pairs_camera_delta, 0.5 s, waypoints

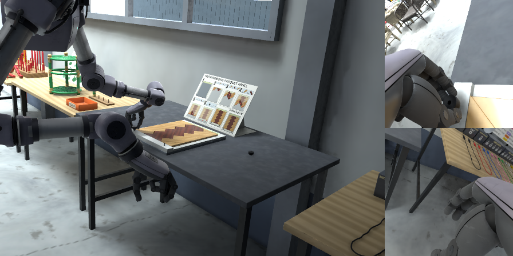R -105 181 947, -7 95 30, 97 0 23, 56, tips 15 11 124, 24 82 125, 5 82 125, -11 40 66, -27 38 59. L -289 -10 1787, -7 95 31, 98 12 -14, 18, tips 15 -30 124, 22 -62 125, 5 -64 125, -12 -42 56, -28 -40 51. Base. Camera 613, 7 -95 -30

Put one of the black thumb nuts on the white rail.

R: position x=+0 y=+0 z=+0 grip=+1 thumb thumb_x=+0 thumb_y=+0 thumb_z=+0 index index_x=+0 index_y=+0 index_z=+0 middle middle_x=+0 middle_y=-1 middle_z=+0 ring ring_x=+0 ring_y=+0 ring_z=+0 little little_x=+0 little_y=+0 little_z=+0 | L: position x=+0 y=+6 z=+1 rotation rx=-1.3 ry=+11.4 rz=+3.7 grip=-15 thumb thumb_x=+1 thumb_y=-13 thumb_z=-4 index index_x=-1 index_y=+7 index_z=-2 middle middle_x=+0 middle_y=+6 middle_z=-2 ring ring_x=+0 ring_y=-1 ring_z=+0 little little_x=+0 little_y=-1 little_z=+0
